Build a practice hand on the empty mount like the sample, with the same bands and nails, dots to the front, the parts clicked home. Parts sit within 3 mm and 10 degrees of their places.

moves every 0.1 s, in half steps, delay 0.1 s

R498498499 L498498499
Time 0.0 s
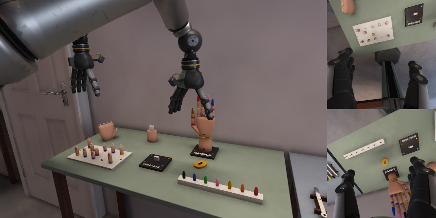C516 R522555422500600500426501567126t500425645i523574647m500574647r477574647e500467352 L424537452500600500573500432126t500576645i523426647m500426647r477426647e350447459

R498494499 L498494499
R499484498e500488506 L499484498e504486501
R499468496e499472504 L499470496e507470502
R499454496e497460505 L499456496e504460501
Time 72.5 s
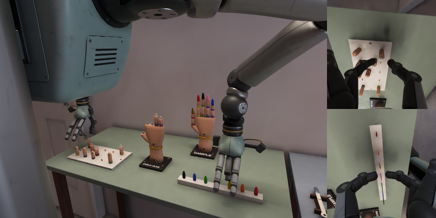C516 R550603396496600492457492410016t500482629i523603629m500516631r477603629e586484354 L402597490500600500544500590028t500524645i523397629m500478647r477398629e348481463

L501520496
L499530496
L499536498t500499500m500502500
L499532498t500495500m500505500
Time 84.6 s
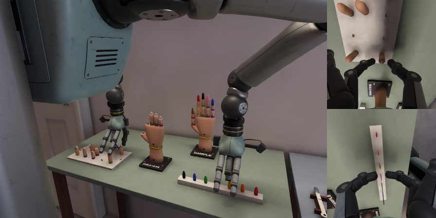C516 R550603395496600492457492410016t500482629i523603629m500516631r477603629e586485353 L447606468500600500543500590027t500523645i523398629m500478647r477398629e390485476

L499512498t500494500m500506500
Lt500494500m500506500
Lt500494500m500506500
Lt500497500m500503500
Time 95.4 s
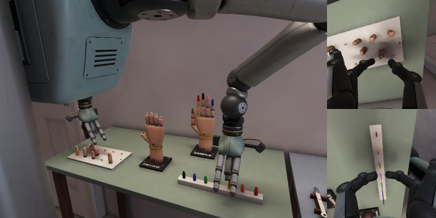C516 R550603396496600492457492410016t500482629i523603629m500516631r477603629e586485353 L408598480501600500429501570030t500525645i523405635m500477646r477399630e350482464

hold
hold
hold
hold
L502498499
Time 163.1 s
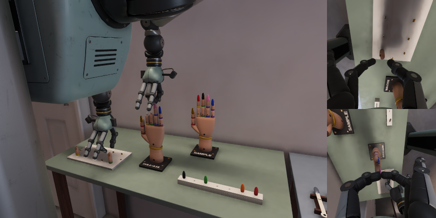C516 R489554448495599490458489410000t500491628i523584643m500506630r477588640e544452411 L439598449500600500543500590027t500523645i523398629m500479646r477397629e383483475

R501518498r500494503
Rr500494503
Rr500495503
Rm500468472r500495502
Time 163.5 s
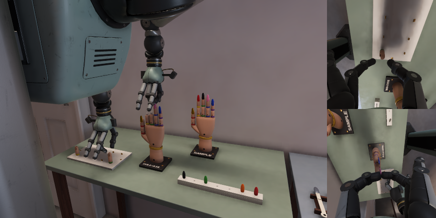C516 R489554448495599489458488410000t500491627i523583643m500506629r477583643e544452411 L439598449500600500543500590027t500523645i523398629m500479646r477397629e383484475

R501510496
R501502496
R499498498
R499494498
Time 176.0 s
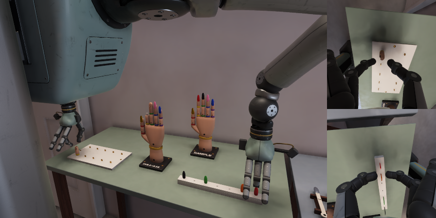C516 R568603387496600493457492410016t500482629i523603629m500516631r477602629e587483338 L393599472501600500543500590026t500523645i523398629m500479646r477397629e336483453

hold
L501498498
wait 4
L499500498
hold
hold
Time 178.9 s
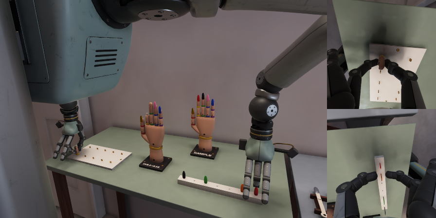C516 R568603387496600493457492410016t500482629i523603629m500516631r477602629e587483338 L394610472501600500543500590008t500513643i523404635m500488645r477404635e340487456

L498496499t500468480i500507504m500548461
L499484498
L503470497i500506504r500505503
L521460494i500507504r500506503
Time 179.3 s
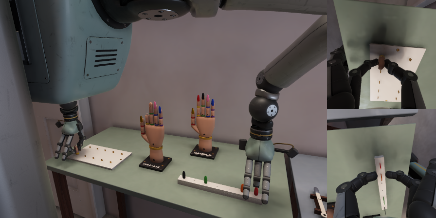C516 R568603387496600493457492410016t500482629i523603629m500516631r477602629e587483338 L394609471501600500543500590008t500513643i523412640m500488645r477411640e339487456

L541454491
L563446489i500503501r500505502
L577442485i500503501r500505502e548482539
L581440484
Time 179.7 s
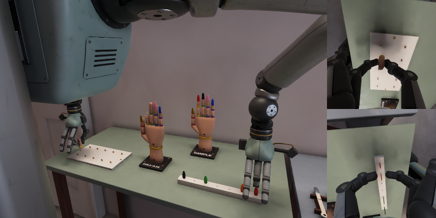C516 R568603387496600493457492410016t500482629i523603629m500516631r477602629e587483338 L402599470501600500543500590008t500513643i523419644m500488645r477417643e342484458

L582440481i500503501r500503502
L582442481498500501500
L583444483
L583444483
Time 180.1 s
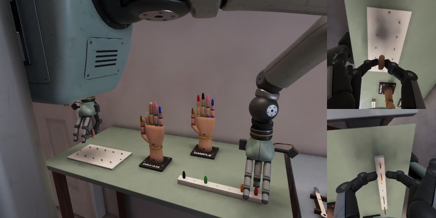C516 R568603387496600493457492410016t500482629i523603629m500516631r477602629e587484338 L423584466501600500543500590008t500513643i523422645m500488645r477421645e359479469

L583444483e582472533
Re500500506 L584444483e589456529
L584444483498500501500e589450523
L584446483e592452516
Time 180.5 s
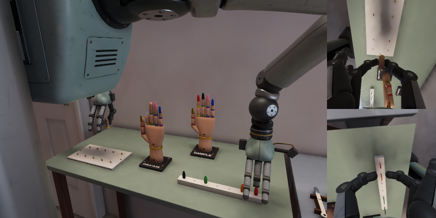C516 R568603387496600493457492410016t500482629i523603629m500516631r477602629e587483338 L439573462500600499543500590008t500513643i523422645m500488645r477422645e372473473

Re499502504 L584446483e589444508
L584446483499500498500e589444500
L582450481e589440490
L584446483e584448487
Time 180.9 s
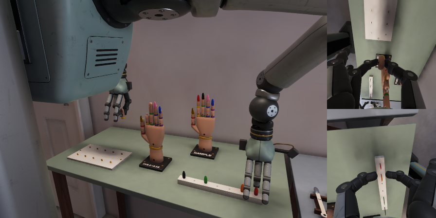C516 R568604387496600493457492410016t500482629i523603629m500516631r477602629e587484338 L461560458500600498543502590008t500513643i523422645m500488645r477422645e397457474

L583450483e577466485
L573458486498500499500e567480486
L559472488e556488486
L539490491
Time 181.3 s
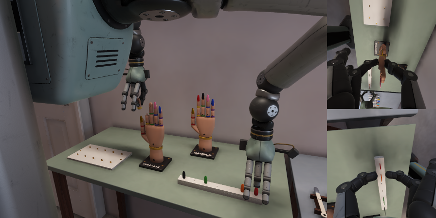C516 R568604387496600493457492410016t500482629i523603629m500516631r477602629e587484338 L478551454500600497543502590008t500513643i523422645m500488645r477422645e412451471

L517508495
L503510497
hold
hold
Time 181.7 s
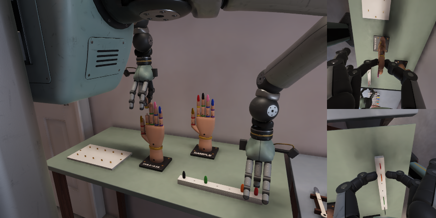C516 R568604387496600493457492410016t500482629i523603629m500516631r477602629e587484338 L482552453500600497543502590008t500513643i523422645m500488645r477422645e415452471

hold
hold
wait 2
L494500500
hold
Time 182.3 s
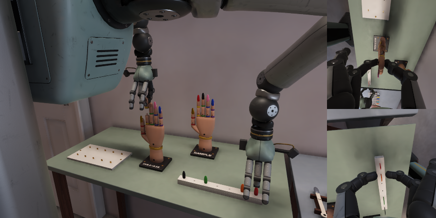C516 R568604387496600493457492410016t500482629i523603629m500516631r477602629e587484338 L482552453501600497543502590008t500513643i523422645m500488645r477422645e414453471

L496498499
hold
hold
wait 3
L498504501499500502500
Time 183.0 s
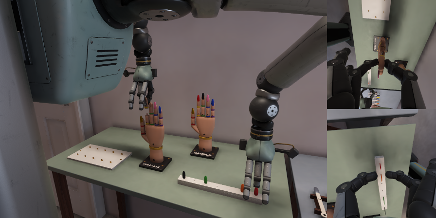C516 R568604387496600493457492410016t500482629i523603629m500516631r477602629e587484338 L482552453501600497543502590008t500513643i523422645m500488645r477422645e414453471

L498512501497500505500
L500520500495500505500
L500524500495500504500
L498520501496500501500t500469481m500548460
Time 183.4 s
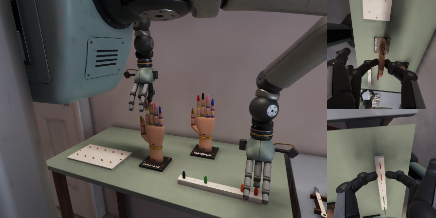C516 R568604387496600493457492410016t500482629i523603629m500516631r477602629e587484338 L482554454497600495543506590008t500513643i523422645m500488645r477422645e417454471

L496514499
L496508499
L498502499
hold
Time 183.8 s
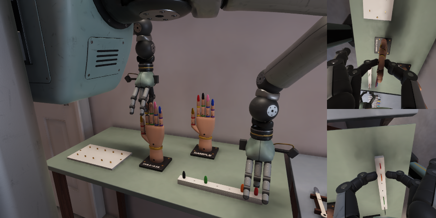C516 R568604387496600493457492410016t500482629i523603629m500516631r477602629e587484338 L482558454497600493543508590008t500513643i523422645m500488645r477422645e417457471

hold
L498502499
L496508499
L496514499
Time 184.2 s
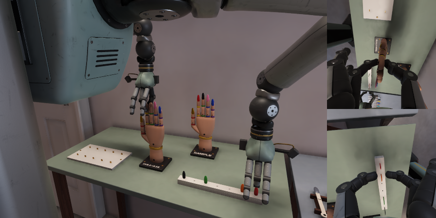C516 R568604387496600493457492410016t500482629i523603629m500516631r477602629e587484338 L482559454497600493543507590008t500513643i523422645m500488645r477422645e418458471

L498518499
L496522499
L496524499t500468479m500548462
hold
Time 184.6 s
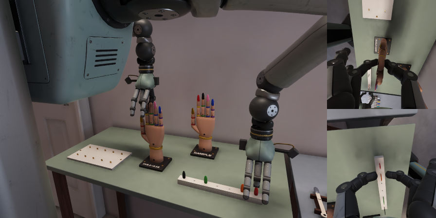C516 R568603387496600493457492410016t500482629i523603629m500516631r477602629e587484338 L482560454497600494543507590008t500512643i523422645m500487645r477422645e418458471

hold
L496512499
L494502500
L496496499
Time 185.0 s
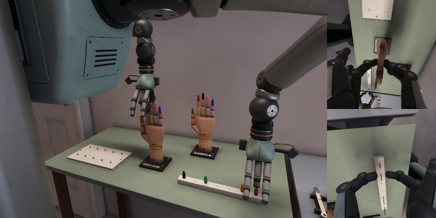C516 R568604387496600493457492410016t500482629i523603629m500516631r477602629e587484338 L483560454497600493543507590008t500512642i523422645m500487645r477422645e418458471

L495492497
hold
hold
R498510499 Lt500475486m500539474
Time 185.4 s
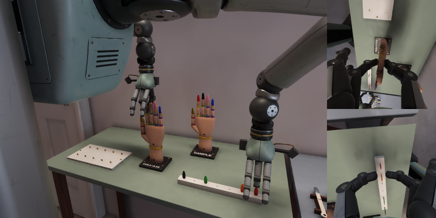C516 R568604387496600493457492410016t500482629i523603629m500516631r477602629e587484338 L482559454497600493543508590008t500512642i523422645m500487645r477422645e418458471

R498524499t500502500m500498500 Lt500491496m500515494
R498528499500498500500t500505500m500495500 Lt500499500m500501500
R498526499m500495500 Lt500499500m500501500
R497516497t500504500m500495500 L498496499t500498499
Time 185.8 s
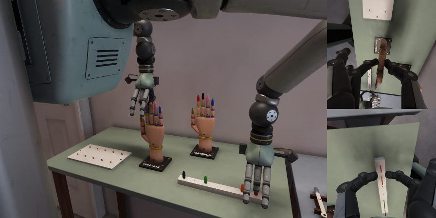C516 R568609387496600493458492410011t500485629i523603629m500513631r477602629e587486340 L482559454497600493543507590012t500514644i523422645m500485647r477422645e417458471

Rt500504500m500495500
Rm500495500
Rt500504500m500495500 Lt500497498m500504498
Rt500504500m500496500 Lt500496498
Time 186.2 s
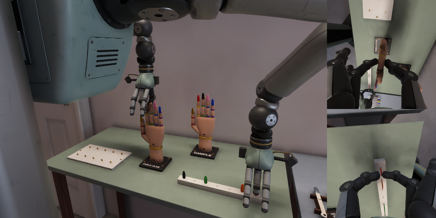C516 R568610387496600493458492410002t500488629i523603629m500508631r477602629e587487340 L482559454497600493543507590013t500515644i523422645m500485647r477422645e417458471

Rt500500499m500499499 Lm500505498
Rt500504496i500497502m500490493r500499501 Lt500495498
Rt500510492i500494505m500482486r500496504 Lm500506498
Rt500514490i500494505m500478483r500493506
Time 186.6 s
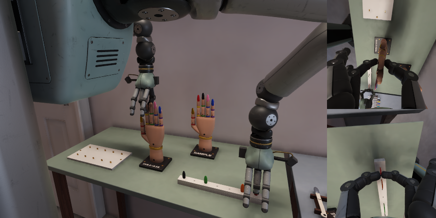C516 R568610387496600493458492410000t500490629i523602630m500506630r477602630e587487340 L482559454497600493543507590012t500514643i523422645m500485646r477422645e418458471

R498498501t500513491i500494505m500479484r500493506 Lt500494498m500507498
R498496501t500514491i500494505m500478484r500493505 L496494499t500496498m500505498
R498482501i500493505m500478483r500493505 L494474500t500500498m500501498
R496466501i500493504 L485452500t500504499i500488494m500498498r500488493
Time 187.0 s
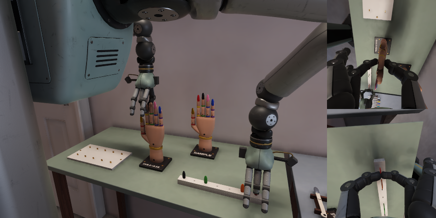C516 R568610387496600493458492410000t500491628i523595636m500506630r477594636e587487340 L482559454497600493543507590012t500514643i523422645m500485647r477422645e417458471

R486450508i500495503r500494504 L457438503t500506500i500486492m500497498r500483490e459444495
R473438514i500494504 L425442506t500508502i500486492m500494501r500482488e432434494
R457426526i500493504 L403464508502500499500i500488492m500495502r500487491e411460500
R444422538i500495503r500498501 L391496511504500499500i500490493r500491493e402490504
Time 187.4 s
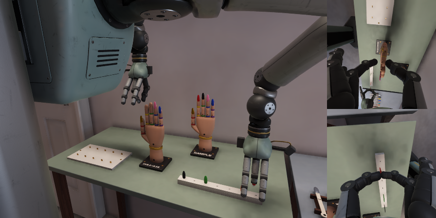C516 R566600389496600493458492410000t500491628i523587641m500506630r477587641e587483338 L474547455497600494543507590020t500519643i523410638m500482645r477407637e408447470

R436424547 L392518513t500502501i500492494m500498501
R434428547 L393528511502500499500i500495496r500498498
R432432548i500499500r500498501e494470568 L394536508504500499500r500498498
R430434546 L398540507i500499499r500497497
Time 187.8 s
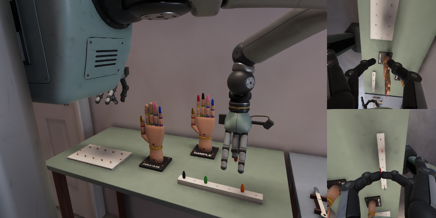C516 R551582400496600493458492410000t500491628i523582644m500506630r477585642e587477350 L448551458499600496543504590027t500523644i523398630m500479647r477400631e379449471

R426434549e482462584 L398544507504502499500
R425438550i500497501r500498501e473452590 L401548509
R425440552e465438591 L403550510503500497500
R426440554e459436586 L407550509i500498498
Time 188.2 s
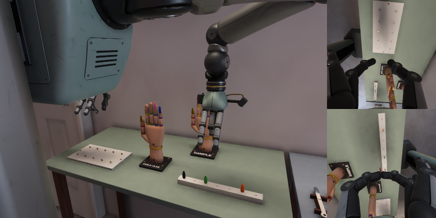C516 R537570410497600493458492410000t500491628i523581644m500506630r477584643e584470364 L429559461499600499544502590027t500523645i523399630m500479647r477400631e363455468

R425442552498500501500i500498501r500498501e452438582 L424542504502500499500e427544468
R423444552e447446579 L445530503e449540475
R426448554e445460571 L473514501e472524489
R426450554e444468567 L494502500
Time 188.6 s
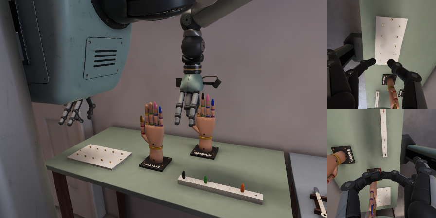C516 R521557422497600492458491410000t500491628i523578645m500506630r477582644e574456382 L412569463501600500544500590027t500523645i523399631m500479647r477400631e346465461

R426452554e438458561
R422452555e427452560
R420458555e426464556
R418464556501500502500e426480554
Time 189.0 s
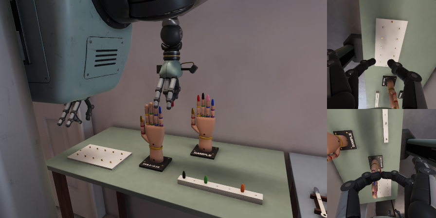C516 R504547434497600492458491410000t500491628i523577645m500506630r477581644e559447396 L411570463500600500544500590027t500523645i523399631m500479647r477400631e345466460

R417474558e424492554
R420486557e421500553
R436508545
R453528532
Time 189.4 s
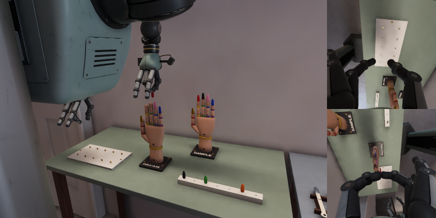C516 R486541448496600491458491410000t500491628i523577645m500506630r477581644e542444408 L411569463501600500544500590027t500523645i523399631m500479647r477400631e345466460

R477536515
R494534502
R501520496
hold
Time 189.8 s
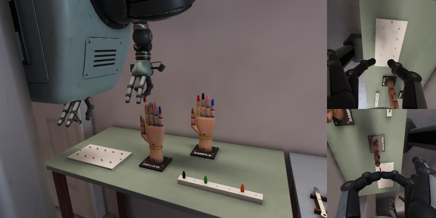C516 R479548453496600491458491410000t500491628i523577645m500506630r477581644e536449414 L411570463501600500544500590027t500523645i523399631m500479647r477400631e345466461

hold
R501498498
hold
hold
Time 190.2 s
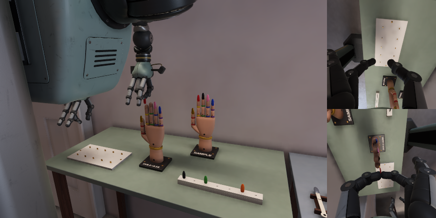C516 R479549453496600492458491410000t500491628i523577645m500506630r477581644e536449414 L411569463501600500544500590027t500523645i523399631m500479647r477400631e345466460

R503498497 L503498497
R507498494 L505498496
hold
R503500495
